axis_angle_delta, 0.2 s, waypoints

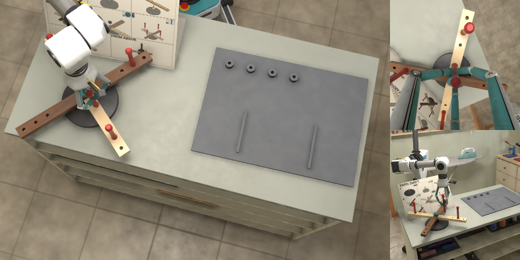R 567 -579 175, 0 -3 -100, -19 -98 3, 8, tips 0 -9 198, 8 5 199, -10 6 199. Base. Camera 1131 -543 1422, -26 13 -96, 47 88 -1

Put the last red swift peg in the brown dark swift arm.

position: -1.8 -6.1 0.6; rotation: -0.16 0.12 -0.98 2.5; gripper: 2.0; thumb: 0.0 1.8 -0.7; index: -2.7 -1.4 -1.3; middle: 2.7 -1.6 -1.4
